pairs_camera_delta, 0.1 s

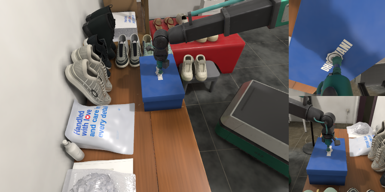R 85 -121 838, 7 65 76, 61 -63 48, 0. Camera 1101, -6 -65 -76

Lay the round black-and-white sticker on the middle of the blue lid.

position x=+0 y=+3 z=+3 rotation rx=+0.0 ry=-0.4 rz=+0.3 grip=+40
